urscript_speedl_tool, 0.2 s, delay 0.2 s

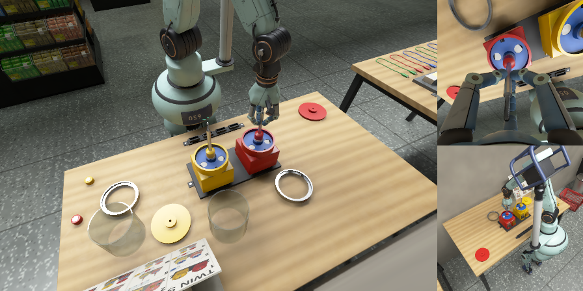R 126 494 531, 0 100 -1, -88 1 47, 6, tips 0 -14 145, 8 4 144, -8 6 144. Base. Camera 718, -2 76 65, 100 3 0

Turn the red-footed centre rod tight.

speedl(in_tool([-0.003, 0.001, -0.003, 0.02, 0.00, -2.03]), a=5)
rq_move(207)
set_thumb([0.000, -0.034, 0.001])
set_index([0.039, 0.029, 0.008])
set_middle([-0.032, 0.014, 0.005])
set_base([0.000, 0.000, 0.00])
